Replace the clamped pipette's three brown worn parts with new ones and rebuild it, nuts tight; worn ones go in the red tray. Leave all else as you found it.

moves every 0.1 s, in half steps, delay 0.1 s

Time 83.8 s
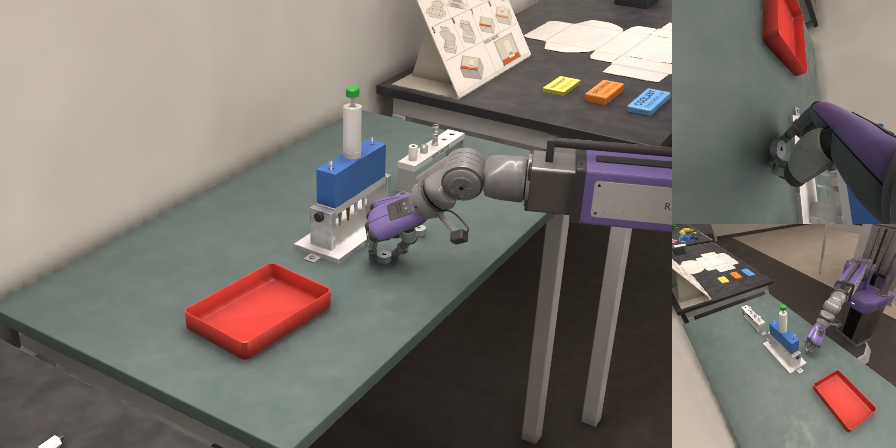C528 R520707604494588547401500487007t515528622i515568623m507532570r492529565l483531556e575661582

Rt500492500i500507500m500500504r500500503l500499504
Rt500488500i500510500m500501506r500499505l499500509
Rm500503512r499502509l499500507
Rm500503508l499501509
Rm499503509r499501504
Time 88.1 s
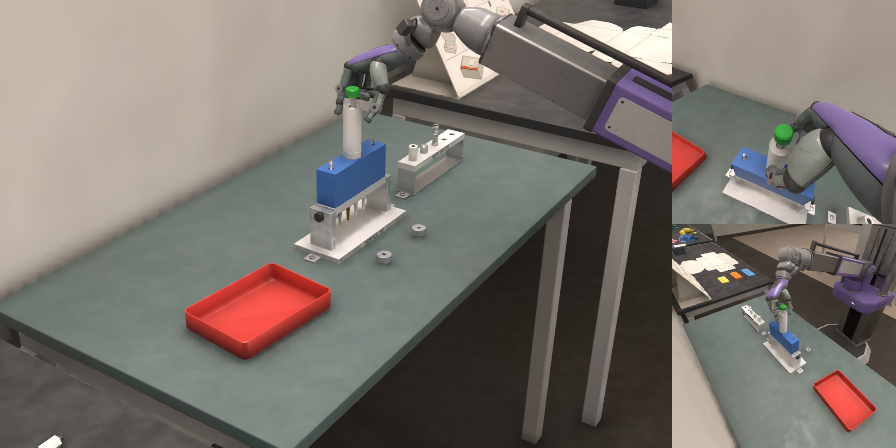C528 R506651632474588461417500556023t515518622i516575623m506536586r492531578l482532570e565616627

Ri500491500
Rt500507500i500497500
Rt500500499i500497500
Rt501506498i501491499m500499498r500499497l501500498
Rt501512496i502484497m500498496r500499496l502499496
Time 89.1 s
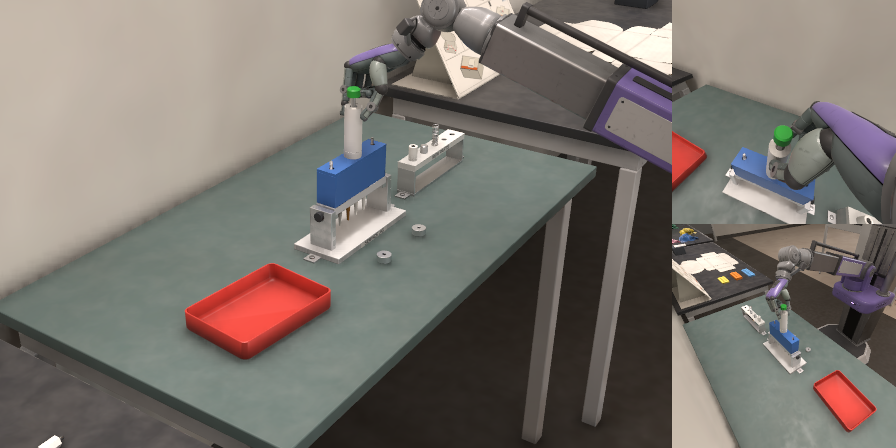C528 R506649632474588461417500556010t514525621i515567623m507533580r492530573l484531564e565613627

R503428501m500499496r500499496l500499496
R503422501m500499496r500499496
R503424501m500499496r500499496l500500498
R496422505m500499496r500499496l500501498
R487430513
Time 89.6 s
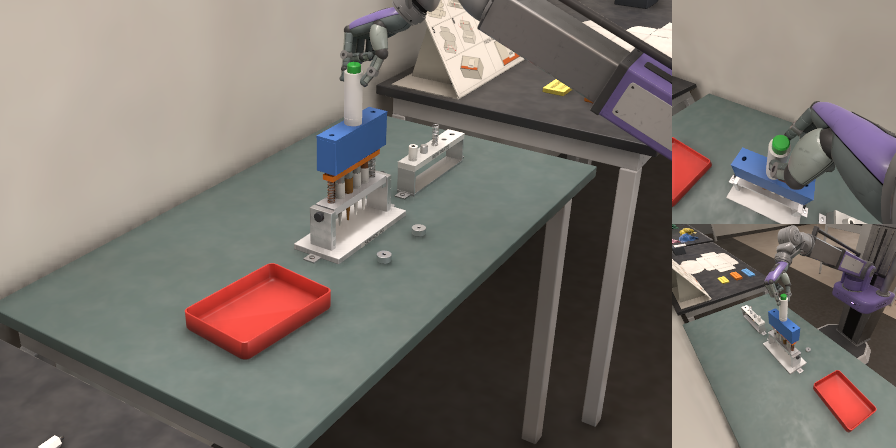C528 R506633632474589462417500556009t515525621i515566623m507532575r492528568l483530559e564601627

R465476527m500500497r500500497
R448534538
R444572540
R451586536m500501498r500501498
R461592532
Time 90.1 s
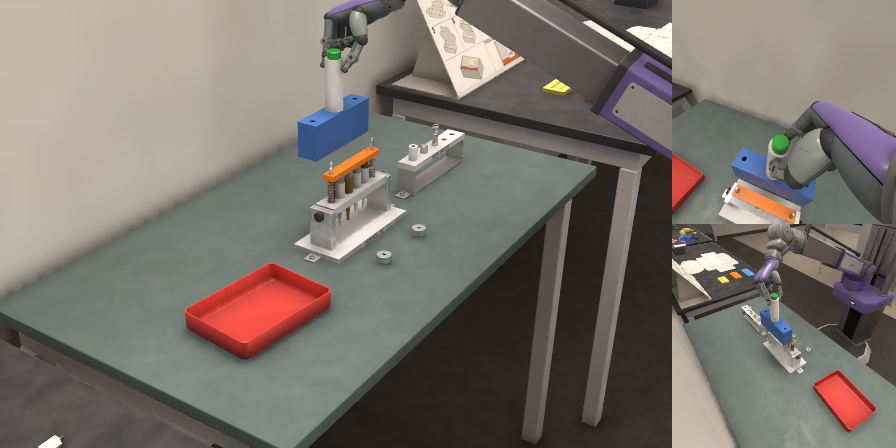C528 R495635640474588461417500556009t515525621i515566623m507532571r492528565l483531557e552603635

R463598528
R470600524
R476598519
R485590514
R492578507
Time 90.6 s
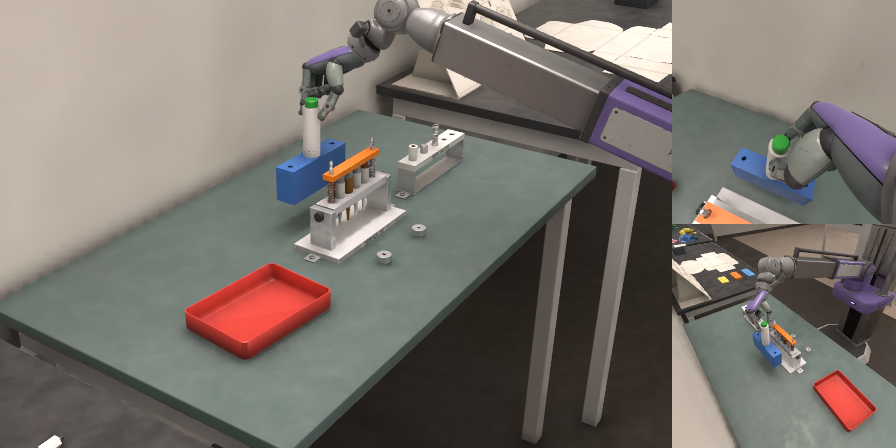C528 R486661646474588461417500556010t515525621i515566623m507533570r492529564l483531557e545625640

R499560503
R503544501
R503522501
hold
hold
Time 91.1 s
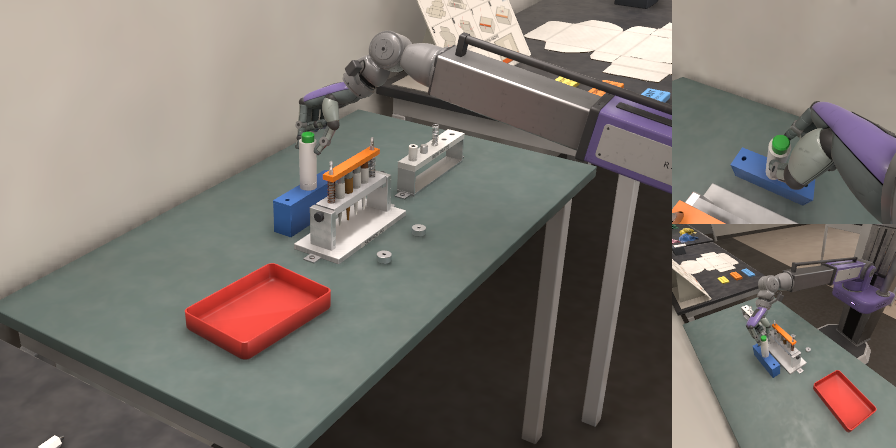C528 R485673647473588461417500556010t515525621i515566623m507533570r492529564l483531557e545634640

R503498501t501513497i502487498
Rt500504499i500496499
Rt500499500i500501500r499500500
Rr499500500
Ri500501500r501500500
Rt500499500i500501500r501500500
Rt500497500i500503500
Rt500493500i500509500m500500504r499500503l500500503
Ri500510500m500501507r499501505l500499506
Rt500496500i500506500m500502512r499501505l499500508
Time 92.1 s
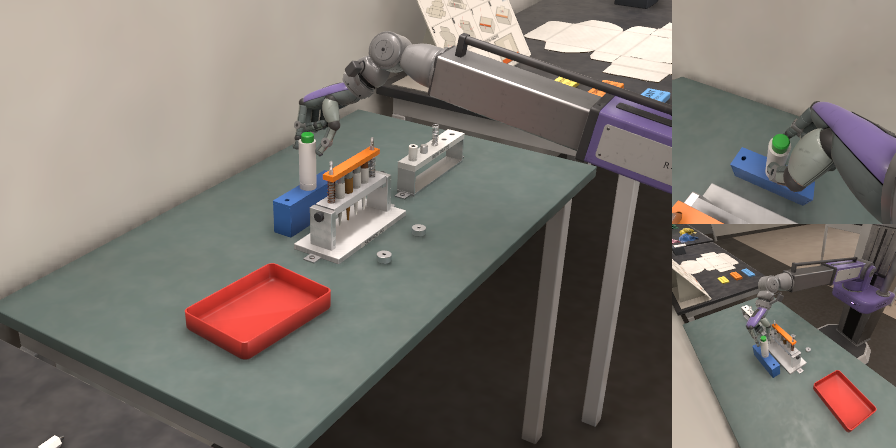C528 R485673647474588461417500556022t515518622i515576623m507533573r492529568l483531560e545635640

Rt500500501m500502507l500500505
Rt500501500m499502506r499501503l500501503
Rr500501503l500501502
Rm500501503r500501503l500501502
Rm500501503r500501503l500501502
Rm500501503r499501503l500501502
Rm500501503r499501503l500501505
hold
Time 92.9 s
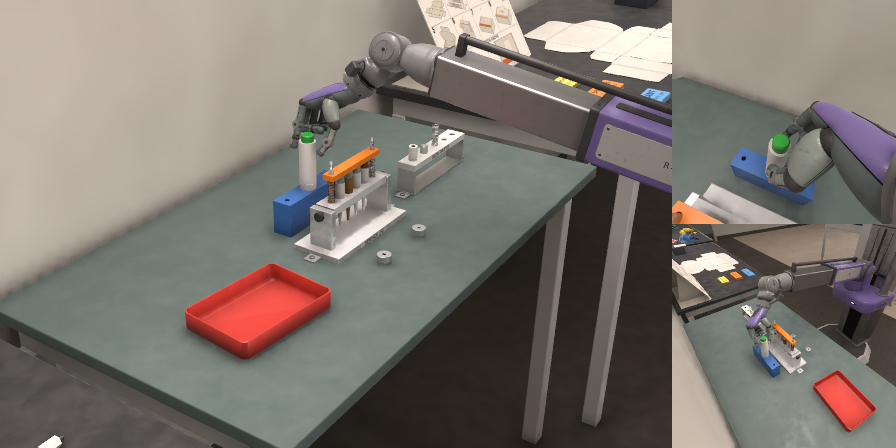C528 R485673647474588461417500556024t515518622i515578623m506536585r491531576l482532567e545635640

Rr500500501l500501502
Rm500500501l500500501
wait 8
R503494501
R503476501
R503454501
R504434500
R505428497
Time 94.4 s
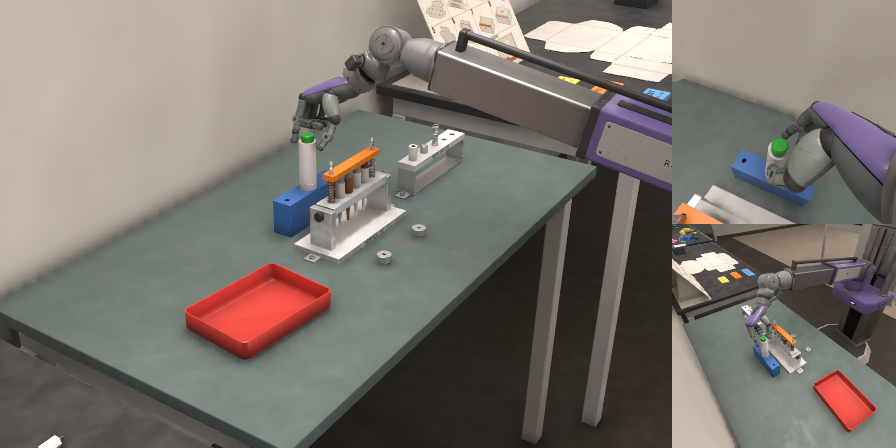C528 R485668647474588461417500556024t515518622i515578623m507536587r491532578l482532570e545628640

R521440485509500495500
R538462471518500487500
R552490458527500482500
R556510453530500480500
R559526454532500476500
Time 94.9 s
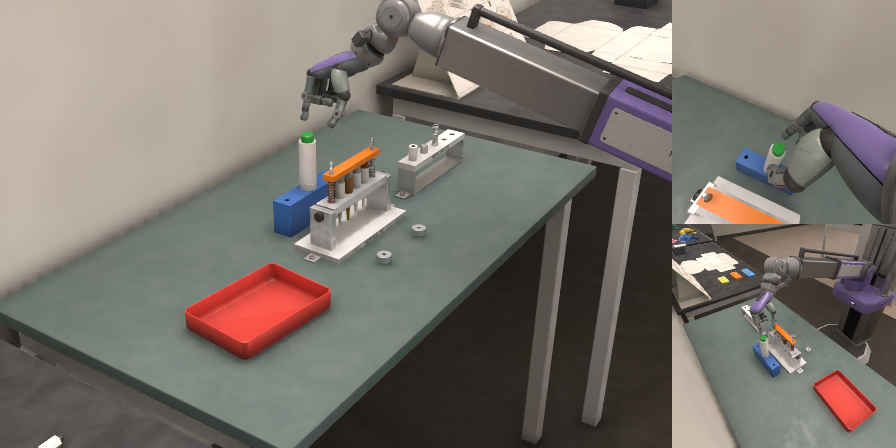C528 R493659641482595474418500557024t515518622i515578623m507536587r491532578l482532570e549619628

R557534455532500476500
R550544459531500477500
R541550467527500482500
R524550481515500489500
R510542494
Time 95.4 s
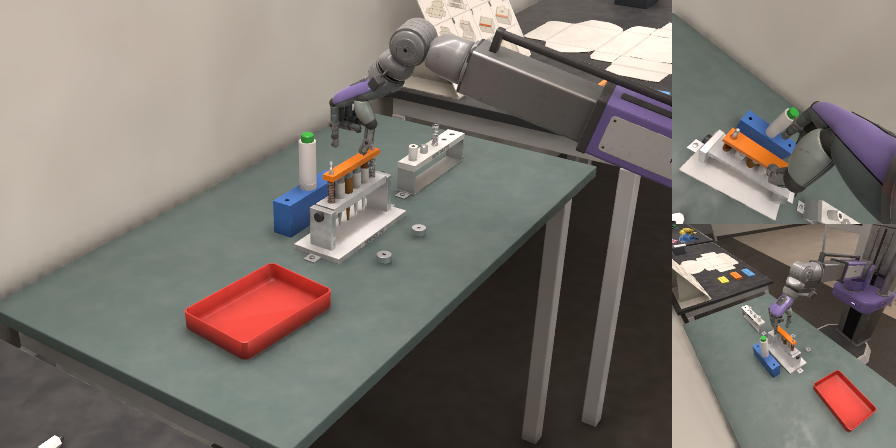C528 R506669632499600499418499557024t515518622i515578623m507536587r491532578l482532570e554627610

R503526501
hold
hold
R503498501
R503498501
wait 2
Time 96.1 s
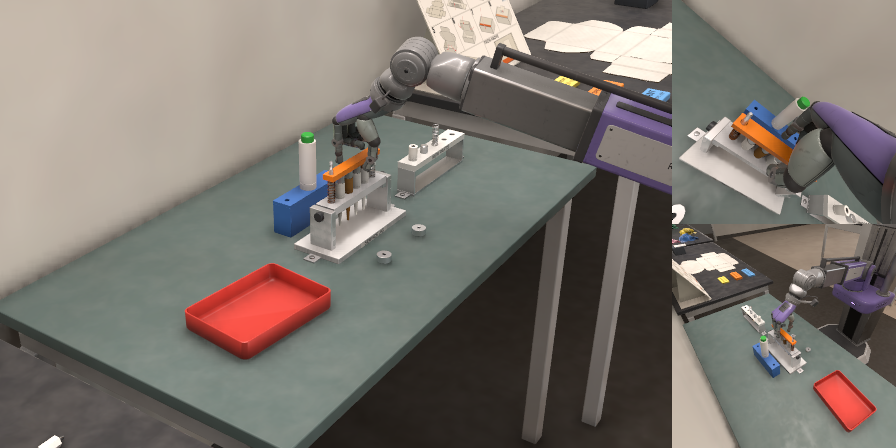C528 R506674632500600499418500557024t515518622i515578623m507536587r491532578l482532570e554630610

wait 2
Rt500502500i500501500
Rt500506500i500497500
Rt500509501i500494500
Rt500510500i500493500
Rt500510500i500493500
Rt500504500i500492499
Rt500503500i500492499
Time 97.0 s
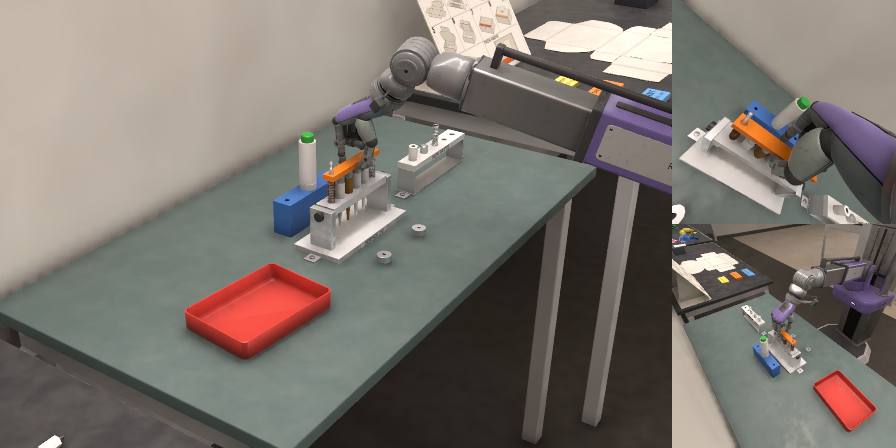C528 R506674632500600499418500557007t515531622i515568623m507536587r491532578l482532570e554630610

Rt500503500
Rt500501499i500502500
Rt501508497i501496499m500499498r500499498l501500499
Rt502514495i502488498m500498496r500499496l502499496
Rt502516494i503482496m500498496
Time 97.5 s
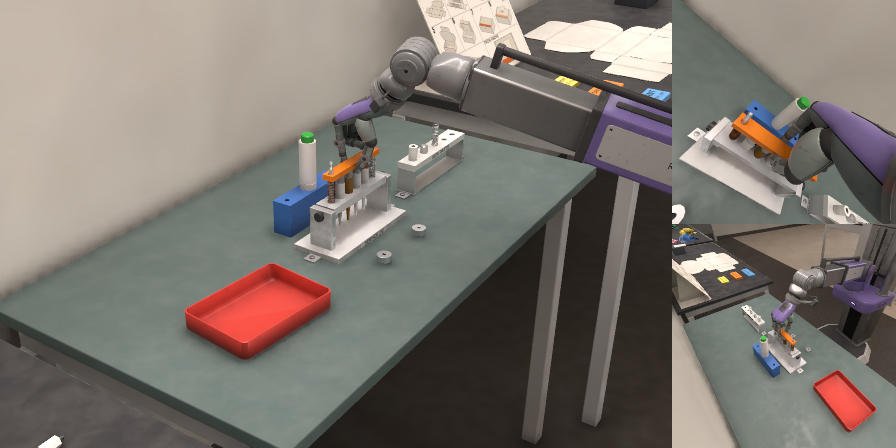C528 R506674632500600499418500557003t515533621i516566623m507535585r491531577l482532568e554630610

R503486501m500498496r500499496l502499496
R503468501t501516494i502482495m500498496r500499496l501499496
R503448501t501517494m500498496r500499496
R505434497m500499496r500499496l501500496
R519448489t502517494m500499496r500499496l501500497
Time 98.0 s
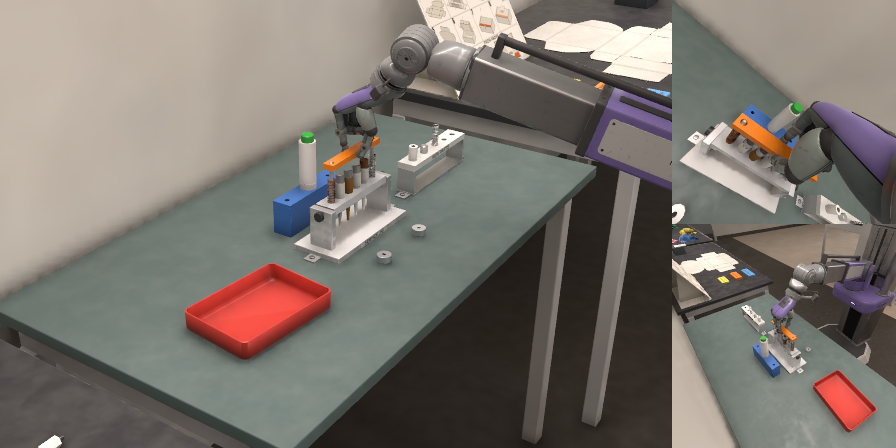C528 R506666632500600499418500557001t515533621i515564622m507533579r491529572l483530562e554622610

R544486472m500499496r500499496l501500497
R559532463m500499496r500499496l500500497
R560562460m500499496r500499496
R554580466r500500496
R549588469m500500497r500500496l500501499
